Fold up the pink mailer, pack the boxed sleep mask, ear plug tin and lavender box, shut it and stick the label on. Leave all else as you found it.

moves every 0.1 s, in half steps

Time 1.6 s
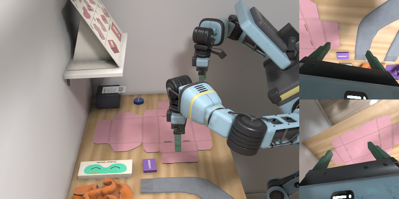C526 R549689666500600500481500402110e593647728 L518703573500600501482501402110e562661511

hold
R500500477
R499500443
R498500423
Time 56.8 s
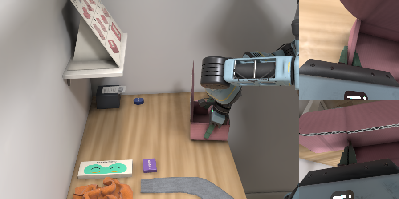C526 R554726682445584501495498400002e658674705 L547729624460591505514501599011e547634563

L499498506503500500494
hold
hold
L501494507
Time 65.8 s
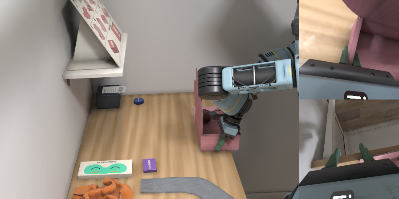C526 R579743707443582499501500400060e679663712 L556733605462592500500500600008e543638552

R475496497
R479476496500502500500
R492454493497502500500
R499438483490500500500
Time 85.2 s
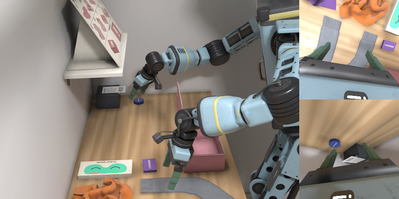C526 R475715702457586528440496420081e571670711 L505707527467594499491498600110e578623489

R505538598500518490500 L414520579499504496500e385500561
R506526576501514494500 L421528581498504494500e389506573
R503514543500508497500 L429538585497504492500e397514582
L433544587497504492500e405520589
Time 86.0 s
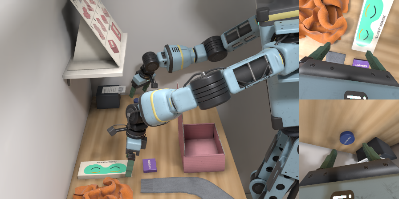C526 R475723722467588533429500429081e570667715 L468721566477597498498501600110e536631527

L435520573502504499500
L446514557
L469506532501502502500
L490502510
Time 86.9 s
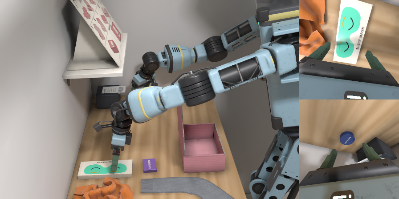C526 R476723722467588533429500429081e570667715 L457724578477597500501500600110e530638544

hold
L498498497
R499498498
L499498498
hold
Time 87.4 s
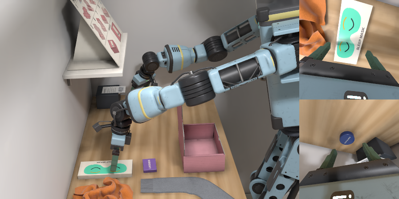C526 R475723722467588533429500429081e570667715 L456724578477597500501500600110e530638544

hold
L500520500500498500500
L500540497500496500500
R500502500 L502546499
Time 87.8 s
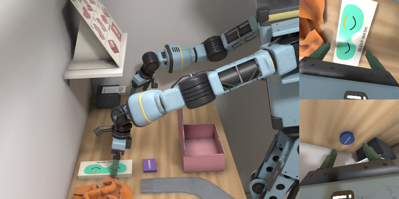C526 R475723722467588533429500429081e570667715 L456728577478597500499500600110e530641546

L498536501e501520524
L498522501
hold
hold
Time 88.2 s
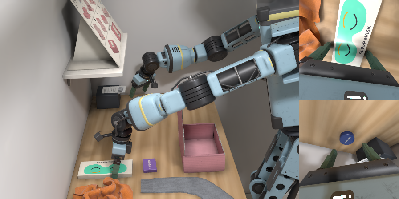C526 R475723722467588533429500429081e570667714 L456734578478597500499500600110e530644550

hold
L500498500
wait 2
L500500500500500500497
hold
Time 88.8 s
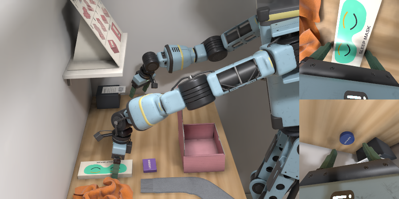C526 R475723722467588533429500429081e570667714 L456733578477597500499500600107e530643549

L500500500500500500497
hold
L500500500500500500497
hold
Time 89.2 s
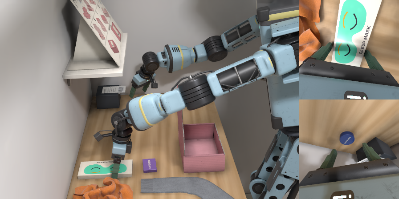C526 R475723722467588533429500429081e570667714 L456733577477597500499500600101e530643549

L500500500500500500497
hold
L500500500500500500497
hold
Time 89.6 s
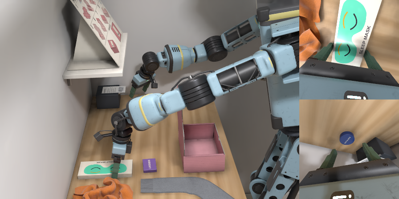C526 R475723722467588533429500429081e570667714 L456733577477597500499500600095e530643549

L500500500500500500497
hold
L500500500500500500497
hold
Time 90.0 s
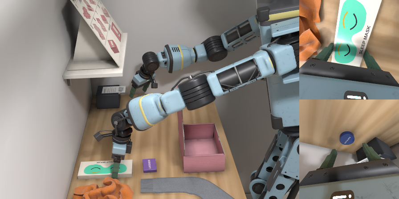C526 R475723722467588533429500429081e570667714 L456733577477597500499500600089e530643549

L500500500500500500497
hold
L500496500
L502476499
L507452489
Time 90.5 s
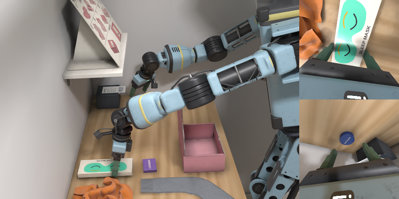C526 R475723722467588533429500429081e570667714 L456730577477597500499500600089e530642548

L531450461497494500500
L556460432495490496500
L570468413494488495500e531452400
L575472407495488496500e541456403
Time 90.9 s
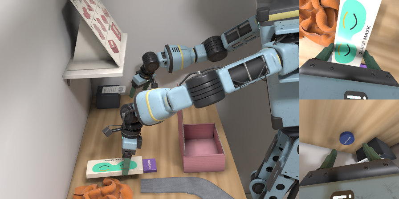C526 R475723722467588533429500429081e570667714 L467722565479598495493503600089e534632530

L579476403495486496500e551464405
L578472404494486495500
L582474406494484495500
L581472409494482495500
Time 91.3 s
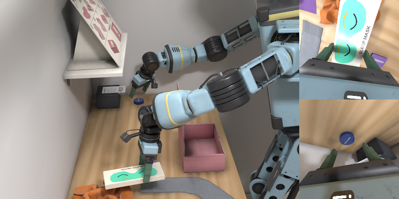C526 R475723722467588533429500429081e570667714 L484716544482598489482508598089e548625510

L587472413494478495500
L592470419495474494500
L599466431497466492500
L602462446497456492500
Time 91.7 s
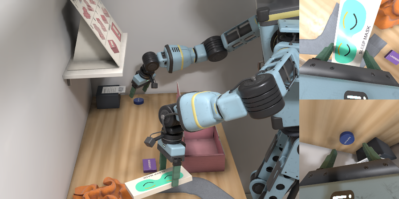C526 R475723722467588533429500429081e570667714 L508708526491598482459513590089e566622495

L605462472499446493500
L600466499501440492500
L597472524500438490500
L593478545497438490500
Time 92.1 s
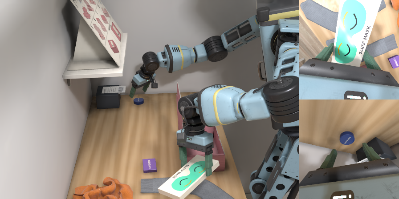C526 R475723722467588533429500429081e570667714 L530701527505598481425516564089e580622488

L592486563492440486500
L590496577489440483500e453494518
L585504591485446481500
L576510598483452481500
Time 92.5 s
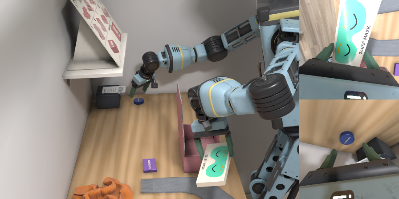C526 R475723722467588533429500429081e570667714 L549701545525595479408530526089e572621492

L565516607483458485500
L548518614485464491500
L526520619490472500500e393518598
L501522623495478509500e402518609
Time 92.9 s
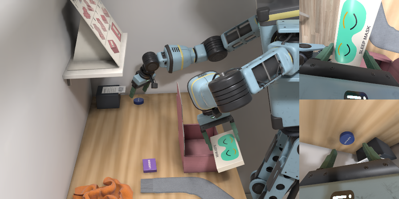C526 R475723722467588533429500429081e570667714 L557705569533592477406534499089e549625509

L479522623496488518500
L461522619500496526500
L448520616503502530500
L442518611503504533500
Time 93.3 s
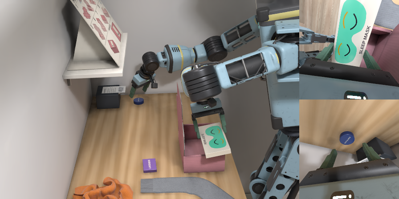C526 R475723722467588533429500429081e570667715 L549709592518596477402518496089e532629533

L446516597503504530500e467506598
L459514575503504523500e480502576
L477506543503502513500
L493502513
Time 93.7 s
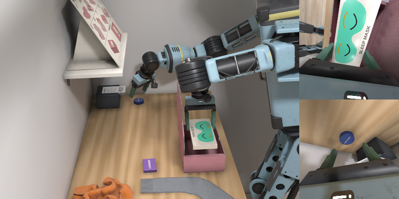C526 R475723722467588533429500429081e570667714 L540711608501597477400501498089e527630550

hold
hold
hold
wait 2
L500500500
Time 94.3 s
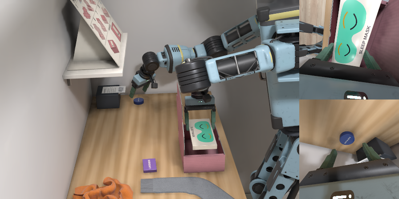C526 R475723722467588533429500429081e570667714 L540711608501598478400500498089e527630549

Le504524492
Le511548484
Le515558481
Le519556483
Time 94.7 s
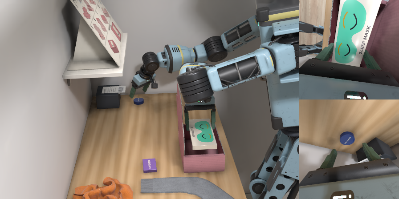C526 R475723722467588533429500429081e570667715 L540711608501597478400500498089e529638546

L501500502e520556487
Le521554488
Le523554490
Le522550493
